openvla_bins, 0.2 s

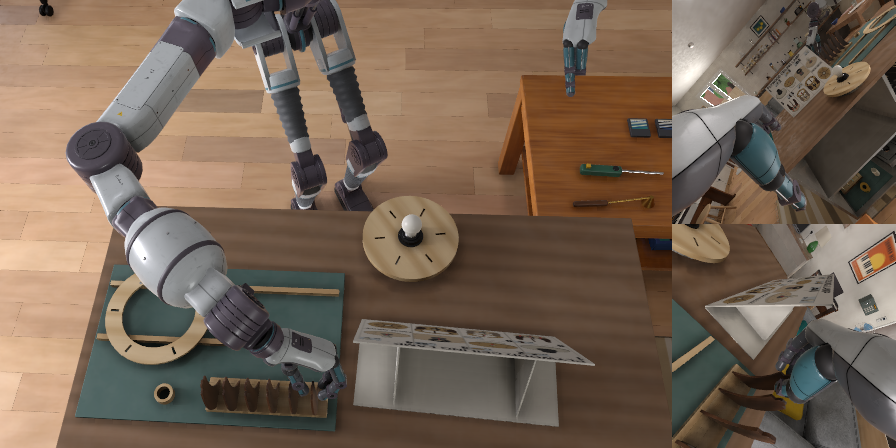R -43 310 1260, 3 77 64, 100 -2 -2, 16, tips 21 40 153, 34 76 154, 9 76 154. L 541 -339 1521, 13 78 61, 31 -62 72, 83, tips 21 14 152, 22 -125 154, 8 -54 93. Base. Camera 1394, -4 -51 -86

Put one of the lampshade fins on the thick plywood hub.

128 128 128 128 128 128 18 128 132 129 128 125 129 128 125 129 128 128 128 128 128 128 178 128 128 128 128 128 128 128 128 128 128 128 128
